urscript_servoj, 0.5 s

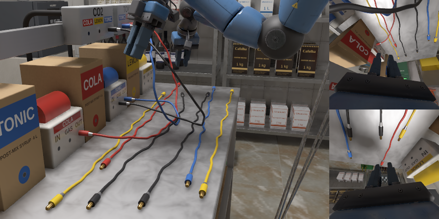R joints 1 10 98 -21 -94 57, 536 -302 123, 20 -37 -91, 88 47 1, 21. L joints -14 17 109 -25 -111 54, 550 188 235, 29 33 -90, -79 62 -3, 21. Torso joints 753. Base. Camera 263 974 364, 24 -92 -31, -97 -26 0
servoj([0.0116, 0.1683, 1.7070, -0.3745, -1.6469, 1.0024]) # right
rq_move(198) # right
servoj([-0.2454, 0.2895, 1.9044, -0.4329, -1.9420, 0.9477]) # left
rq_move(198) # left
set_torso([0.753])
set_base([0.000, 0.000, 0.0000])

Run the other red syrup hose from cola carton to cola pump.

servoj([0.1015, 0.2756, 1.5738, -0.4140, -1.6875, 1.1694]) # right
servoj([-0.0931, 0.3122, 1.6988, -0.4462, -1.8778, 1.1877]) # left
set_base([0.000, 0.000, -0.0002])
